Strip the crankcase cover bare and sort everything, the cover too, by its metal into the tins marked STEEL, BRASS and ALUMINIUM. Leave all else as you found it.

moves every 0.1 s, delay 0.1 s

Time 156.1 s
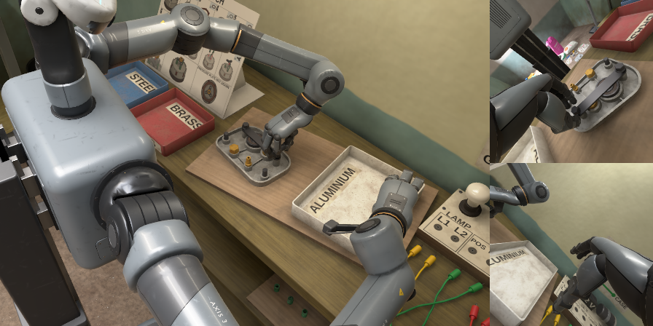C546 R578696405532585542537448577096t517487622i529606623m506607625r482607621e506657294 L526727478501600498596500529024t517474623i525433625m506433624r487460566e472652494

L500499502502553500500
L501499502501553500500e505473493
L501500502501553500500
L500499502501552500500
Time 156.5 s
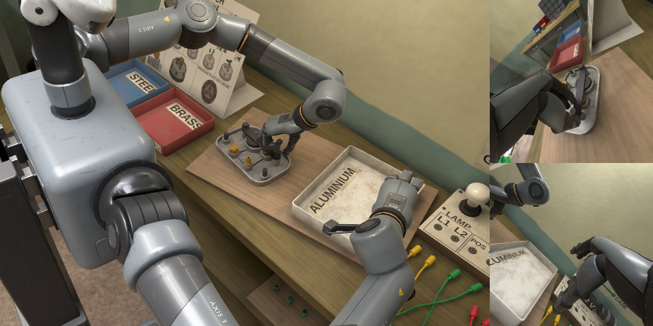C546 R577696406532585543537448577096t517487622i529606623m506607625r482607621e506657294 L526727478500600499587499451024t517474623i525433625m506433624r487460566e474641491

L500499501500552500500
L500500501500552501500
L499500501500552501500
L499499500500552500500
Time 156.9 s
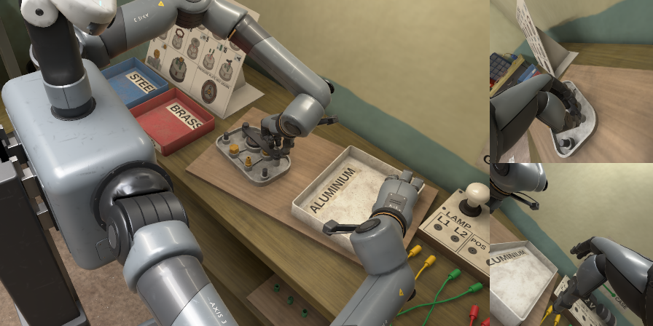C546 R577696406532585543537448577096t517487622i529606623m506607625r482607621e506657294 L526727479500600500525500403024t517474623i525433625m506433624r487460566e470630494

L499499499500551500500
L499500499500550500500
L499501500499547501500
L499500500499544501500
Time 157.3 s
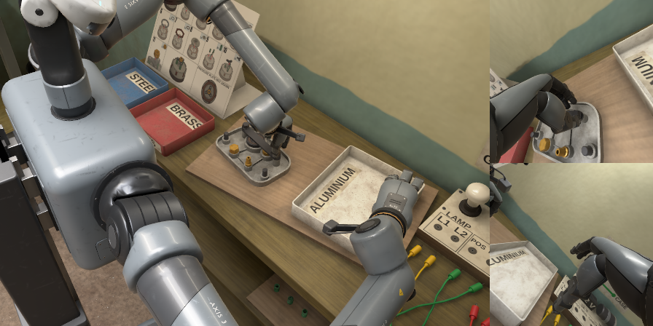C546 R577696406532585543537448577096t517487622i529606623m506607625r482607621e506657294 L526727478500600500449500414024t517474623i525433625m506433624r487460566e460622502

L500500501500540500500e478489513
L500500500499536500500
L500500500499533500500
L500500500499530500500
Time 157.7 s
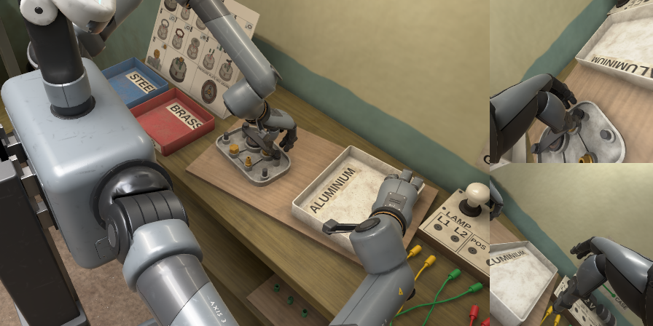C546 R577696406532585543537448577096t517487622i529606623m506607625r482607621e506657294 L526727478500600500410500457024t517474623i525433625m506433624r487460566e451618507

L500501501500526500500
L500503501500520500500
L500503500499514501500t500497500i500505500m500503500
L500502500499507501500t500496500i499506500m500505500
